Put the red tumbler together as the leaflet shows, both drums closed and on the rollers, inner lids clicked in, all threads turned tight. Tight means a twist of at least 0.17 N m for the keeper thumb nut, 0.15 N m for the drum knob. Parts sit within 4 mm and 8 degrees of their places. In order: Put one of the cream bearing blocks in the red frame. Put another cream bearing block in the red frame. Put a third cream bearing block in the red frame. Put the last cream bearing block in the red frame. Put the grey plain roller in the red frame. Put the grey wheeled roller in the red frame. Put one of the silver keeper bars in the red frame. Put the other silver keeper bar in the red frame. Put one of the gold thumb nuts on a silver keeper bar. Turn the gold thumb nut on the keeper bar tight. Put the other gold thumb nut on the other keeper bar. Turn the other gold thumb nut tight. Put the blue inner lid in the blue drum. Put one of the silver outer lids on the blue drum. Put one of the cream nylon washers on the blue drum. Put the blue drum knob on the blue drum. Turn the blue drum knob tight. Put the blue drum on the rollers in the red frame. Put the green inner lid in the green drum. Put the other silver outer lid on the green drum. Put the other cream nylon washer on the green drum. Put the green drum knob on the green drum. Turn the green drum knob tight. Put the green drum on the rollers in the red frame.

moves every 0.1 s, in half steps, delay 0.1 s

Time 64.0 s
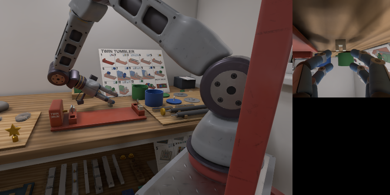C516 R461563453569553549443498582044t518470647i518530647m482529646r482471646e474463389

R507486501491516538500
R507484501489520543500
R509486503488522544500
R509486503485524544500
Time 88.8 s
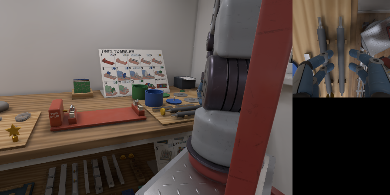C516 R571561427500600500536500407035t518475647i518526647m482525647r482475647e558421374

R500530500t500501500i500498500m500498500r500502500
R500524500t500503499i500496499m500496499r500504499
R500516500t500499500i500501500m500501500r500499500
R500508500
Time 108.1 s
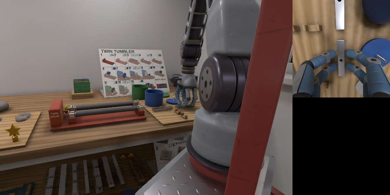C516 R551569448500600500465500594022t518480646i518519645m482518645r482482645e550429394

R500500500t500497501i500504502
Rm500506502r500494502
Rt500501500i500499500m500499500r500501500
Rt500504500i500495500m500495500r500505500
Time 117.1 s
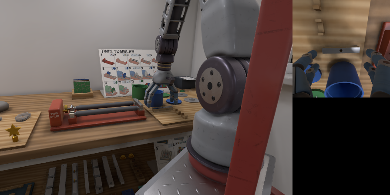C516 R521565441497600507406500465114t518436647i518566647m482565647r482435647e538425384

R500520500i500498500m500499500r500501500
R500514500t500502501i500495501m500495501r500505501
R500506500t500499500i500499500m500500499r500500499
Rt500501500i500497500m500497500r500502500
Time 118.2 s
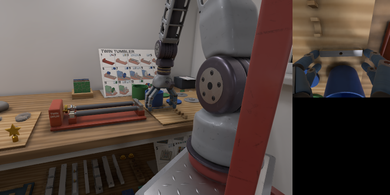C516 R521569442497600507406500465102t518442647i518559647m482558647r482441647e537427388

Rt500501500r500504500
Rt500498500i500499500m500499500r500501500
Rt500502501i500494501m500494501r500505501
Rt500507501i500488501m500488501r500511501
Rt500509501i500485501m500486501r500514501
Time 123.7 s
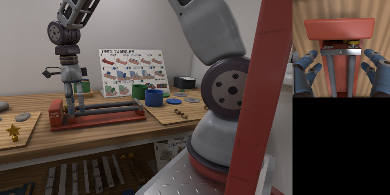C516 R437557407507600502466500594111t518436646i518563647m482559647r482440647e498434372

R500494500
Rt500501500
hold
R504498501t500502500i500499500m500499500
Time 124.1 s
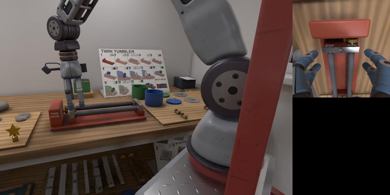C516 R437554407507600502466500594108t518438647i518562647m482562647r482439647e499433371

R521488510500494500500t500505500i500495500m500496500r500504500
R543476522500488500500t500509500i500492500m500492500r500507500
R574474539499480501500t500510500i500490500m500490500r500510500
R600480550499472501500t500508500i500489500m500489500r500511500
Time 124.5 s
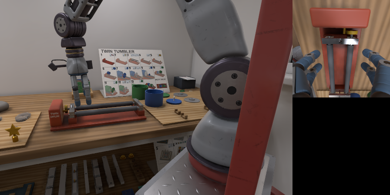C516 R444551411506600503460500592096t518445647i518556647m482556647r482443647e503431371

R615484559499468501500t500506500i500489500m500489500r500511500
R620488561500466500500t500504500i500488500m500489500r500511500
R622492561500466500500t500505500i500488500m500489500r500511500
R622494561500464500500t500506500i500488500m500488500r500511500
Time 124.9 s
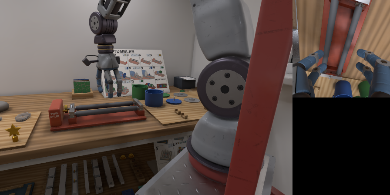C516 R469547423504600503439500580074t518453647i518543647m482543647r482457647e518425372

R622498564500464500500t500508500i500488500m500488500r500511500
R621498562501466499500t500508500i500495500m500495500r500505500
R621500562501466499500t500509500i500495500m500495500r500505500
R622500564500466500500t500510500r500504500
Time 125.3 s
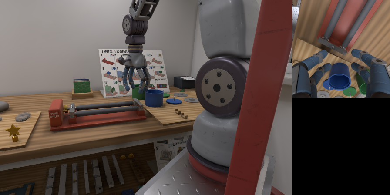C516 R495547437503600504421500561054t518462647i518532647m482532647r482467647e530422374

R622502564499466499500t500502500i500495499m500495499r500506499
R622504564501464499500t500505499i500489498m500489498r500512498
R621506565501464499500t500502500i500499500m500499500r500501500
R621506565501466499500t500504500i500498500m500498500r500502500
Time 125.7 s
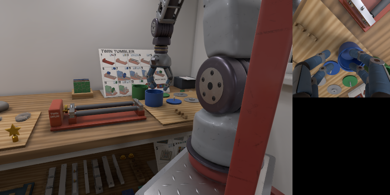C516 R522547450501600504408499538040t518469646i518524646m482525646r482475646e539422378

R622508564501466499500i500505501m500505501r500495501
R622510564501464499500t500501500r500497500
R621512565501464499500
R620514564501466499500
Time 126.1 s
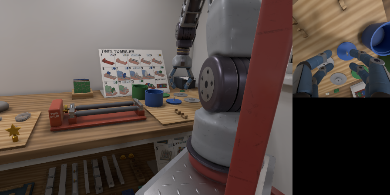C516 R549549464500600505401499513041t518471647i518528647m482528647r482472647e548425387

R621518562501466499500
R620522564503466497500
R617528561504468499500
R607534557503470500500
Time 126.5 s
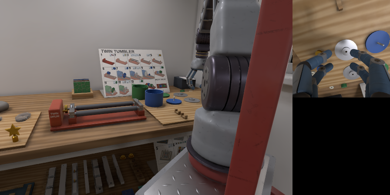C516 R575553478499600506401499487041t518471647i518528647m482529647r482471647e560432399

R581540543501476499500
R551540528501484499500
R524524512
R507508504501498499500
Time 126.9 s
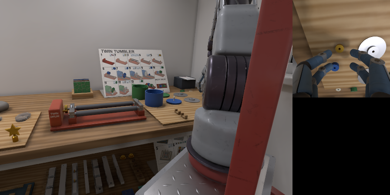C516 R591561485497600506404499472041t518471647i518529647m482529647r482471647e570441409

hold
hold
R499512499500498500500t500502500i500498500m500498500r500502500
R497524497500496500500t500501500
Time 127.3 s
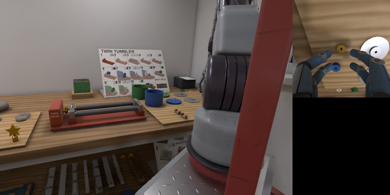C516 R591562486498600507404500472041t518471647i518528647m482529647r482471647e570441410

R497528497t500505499i500493498m500493498r500507498
R500524500500498500500t500501500i500499500m500498500r500501500
R500520500t500501500i500498500m500498500r500502500
R500514500t500504499i500494499m500494499r500506499
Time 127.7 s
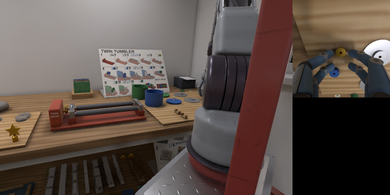C516 R591567485498600506405500470034t518475646i518525646m482525646r482475646e571443412

Rt500501500i500499500m500499500r500501500
Ri500501501m500501501r500499501
Rt500498501m500503501
hold
Rt500501500i500498500m500498500r500502500
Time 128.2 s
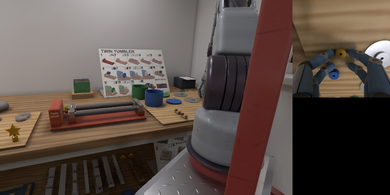C516 R591569485498600506405500470033t518475647i518524647m482524647r482476647e571444413

Rt500505500i500494500m500495500r500505500
Rm500495500r500505500
Rt500505500i500495500m500495500r500505500
Rt500502500i500497499m500497499r500503499
Rt500505499i500492498m500492498r500508498
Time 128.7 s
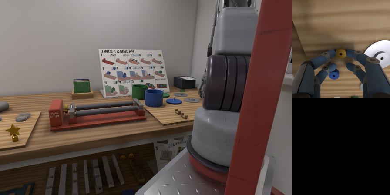C516 R591569485498600506405500470023t518480647i518519647m482520647r482480647e571444413

hold
R500492500t500505498i500493498
R500484500t500505498i500493498m500497499r500503499
R500476500i500494499
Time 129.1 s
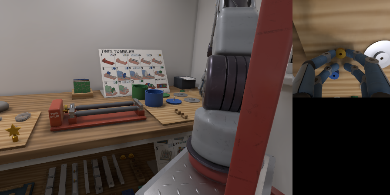C516 R591568485498600506405500470020t518481647i518517647m482513645r482487645e571444413

R496470499t500504499i500495498m500501500r500499500
R481464490500492500500m500501500r500499500
R460462478500484500500t500503499
R432462461499472499500
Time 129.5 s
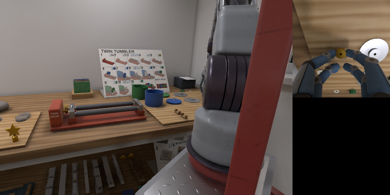C516 R589562484498600507405500467020t518481646i518517647m482512645r482488645e569441409

R409464447499462499500t500504499i500494498m500499500r500501500
R396470440499456499500t500505499i500493498
R393474438497454500500m500498500r500502500
R390478438497454500500m500499500r500501500
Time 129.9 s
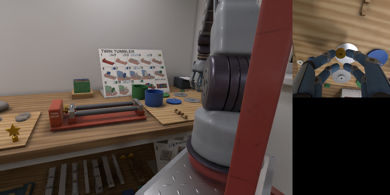C516 R571554474497600506417501444020t518481647i518517646m482512645r482488645e560432399

R390482438499454501500t500504499i500495499m500501501r500499501
R389484436499452501500t500503499i500496499m500502501r500498501
R389484436499452501500m500503501r500497501
R389486436499454501500t500502499i500496499
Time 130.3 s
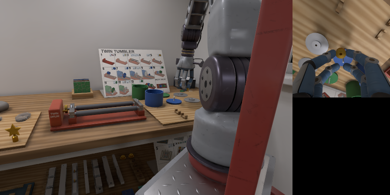C516 R547550460496600504442501419020t518482647i518518647m482512645r482488645e550425387

R389490436499454501500i500497499m500502500r500498500
R389492436499454501500m500502500r500498500
R387492438499454501500
R387496438497452503500
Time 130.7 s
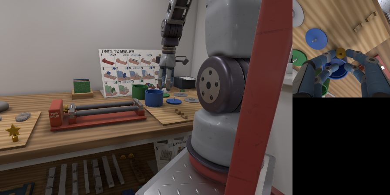C516 R522548446496600502474501404021t518481647i518518647m482514646r482486646e542422377

R389498439499452504500t500504499i500495499m500498500r500502500
R392504439499456504500t500505498i500493498m500496499r500504499
R400510442500460503500m500496499
R423520459500468503500
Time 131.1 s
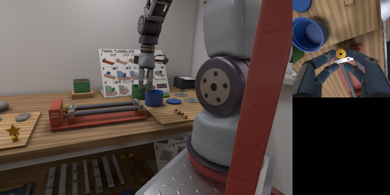C516 R498547432494600499508500400020t518482647i518517647m482513645r482487645e535421372

R450524474500478503500t500503499i500494498m500501500r500499500
R474518489499490501500i500495499
R490506496499498501500t500502500i500496499m500502501r500498501
Rm500502501r500498501
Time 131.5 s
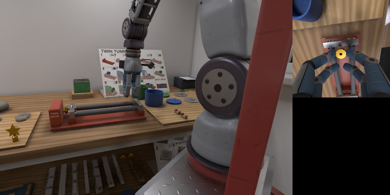C516 R486551426494600499526500403020t518482646i518517647m482512645r482488645e530422372

hold
R503500503i500497499
R509500503m500501500r500499500
R516500504497500500500t500502499
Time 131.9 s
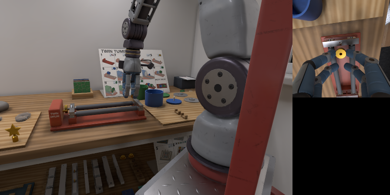C516 R486551426493600498526500403020t518481647i518518647m482514646r482486646e530422373

R518500504m500501500r500499500
R517502505
R511504503
R503506500
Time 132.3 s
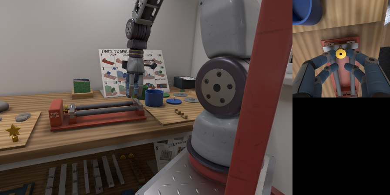C516 R490552427493600497526499403021t518481647i518518647m482515646r482485646e531422373

R500510500
R500512500
R500512500t500503499i500496499r500501500
R500510500m500499500
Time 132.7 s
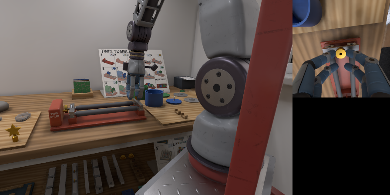C516 R490554427493600497526499403021t518481647i518518647m482515646r482485646e530423374

R500508500
hold
Rt500502500r500499500
Ri500497499m500501500
Rt500503499i500494498m500499499r500501499
R500500500500502500500t500508497i500487495m500491497r500509497
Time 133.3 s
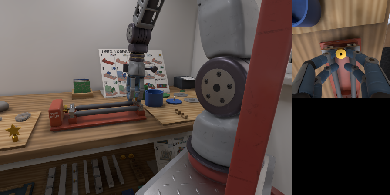C516 R490555427493600497526499403020t518482647i518518647m482514646r482485646e530423375

R499500501500508500500t500514494i500479491m500483493r500517493
R499502501500516500500t500518493i500474488m500480491r500520491
R499502504500528500500t500517493i500475489m500487493r500514493
R499500507500552500500t500516494i500476490m500489495r500511495
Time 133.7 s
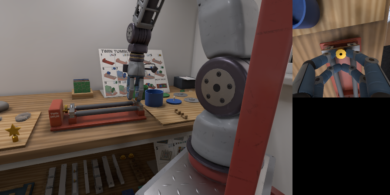C516 R490555427493600497520499402018t518483646i518516646m482505643r482494643e529423375

R500502511500576500500t500515494i500479491m500491496r500509496
R503502514500596500500t500513495i500480492m500492497r500508497
R506502514500608500500i500482493m500494497r500507497
R509502514500612500500t500511496i500483494m500495498r500505498
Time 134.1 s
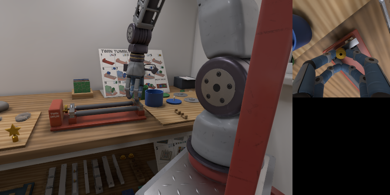C516 R490555429493600501467499406018t518483646i518516646m482506643r482494643e530423375

R511502511500610500500t500510496i500485494m500497498r500504498
R513502510500608500500t500509497i500485495m500497499r500503499
R514502505501608499500i500486495m500498499r500502499
R516502504501610499500m500497499r500503499
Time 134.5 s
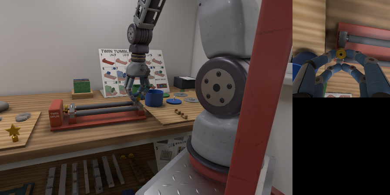C516 R493555432495600506408498460018t518483646i518517647m482506643r482494643e530423375

R517502500500610500500r500502499
R516502496500610500500i500487495m500498499
R515502493501612499500t500509497
R514502491501614499500r500502499
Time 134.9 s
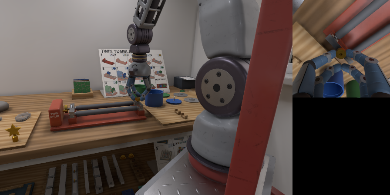C516 R496555432501600507408498540018t518483646i518517647m482507643r482493643e530423375

R511502489500614500500i500487496
R508502486500614500500
R505502483499614499500
R503502483499614499500
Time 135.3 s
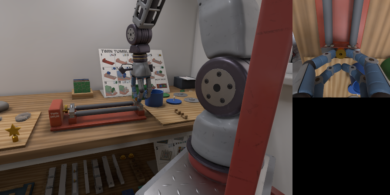C516 R498555429506600504470498595018t518482646i518516647m482507643r482493643e530423374

R498502484501614499500
R496502484501614499500
R491502486499614499500
R490502487499616499500t501508498i499488496m500499500r500501500
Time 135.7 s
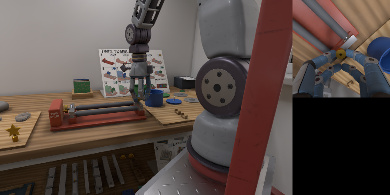C516 R498555426507600498552498586018t518482646i518516647m482507643r482493643e529423374

R487502490500616500500i499488496
R484502493500614500500i499489496
R483502497500614500500t500506497i499491497m500501500r500499500
R484502502500614500500t500505498i499493498m500503501r500497501
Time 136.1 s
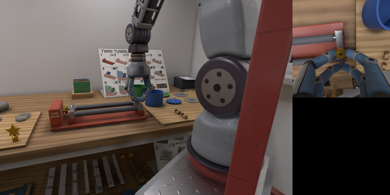C516 R495555424502600493599499517018t519482647i518517647m482507644r482493644e529423375

R484502504500614500500t500504498i499494498m500504501r500496501
R486502506499600499500t500506498i499491497m500501500r500499500
R492500506499578499500t500510497i499486495m500494498r500506498
R496500504500548500500t500513496i499481493m500490496r500510496
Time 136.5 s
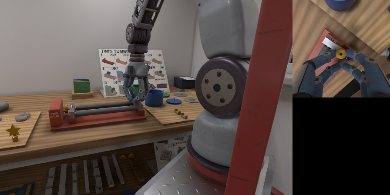C516 R492555424497600493580498440019t518482646i518517647m482510644r482490644e529423376

Rt500513495i499480492m500490495r500510495
Rt500512495i499483493m500494497r500506497
Rt500509497i499487496m500499500r500501500
Rt500507497i499490496m500500501r500500501
Rt500503499i500495499m500499500r500501500
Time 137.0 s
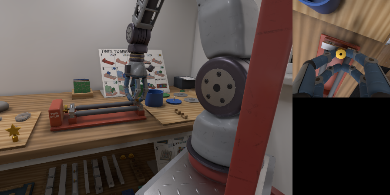C516 R491555425496600494566498424018t518482647i518517647m482507644r482493644e529423375

R500502500500498500500t500501500i500499500m500499499r500501499
R501502499500488500500t500499500i500501500m500500499r500500499
R503502497500474500500
R504500496499454501500t500499500i500501500m500501500r500499500
R506500494499436501500t500499500i500502500m500502500r500498500
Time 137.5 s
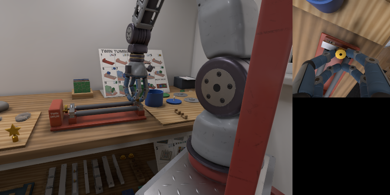C516 R492555425496600494573498431022t518481647i518518647m482507643r482493643e529423376

R511500494499418501500t500495500i500505500m500507501r500493501
R513500496499404501500t500495499i500505499m500511502r500489502
R516498498499396501500t500497499i500503499m500511502r500489502
R514498503497394500500t500501500i500500499m500508502r500492502
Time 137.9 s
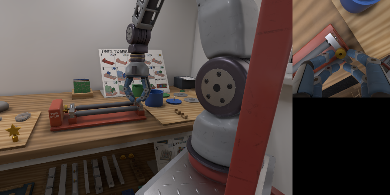C516 R494555423500600492599499483030t518476647i518522647m482513644r482487644e529423376

R514500505497396500500i500499500m500505501r500495501
R513500507497396500500m500503501r500497501
R511498508497396497500
R509498511497396497500
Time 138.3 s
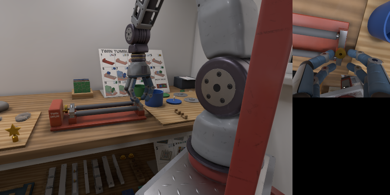C516 R497555424506600493581499558030t518477647i518523646m482521646r482479646e529423376

R506498514497396497500
R503498514497396497500
R500500514500396497500
R499498513500396497500
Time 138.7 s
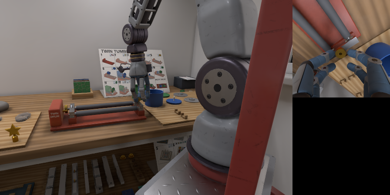C516 R499555427513599498516500599029t518477647i518522647m482522646r482478646e528423376

R496498513500394497500
R494500511501394496500
R492500509503396497500
R489498509501396499500
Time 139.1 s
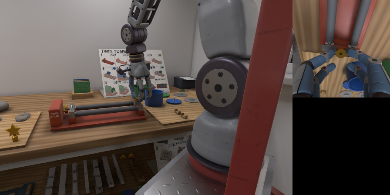C516 R498555430512599509441500581029t518477647i518522647m482522646r482478646e528423374

R489498506501396499500
R487498504503396500500
R487500502503402500500
R490500499503410500500
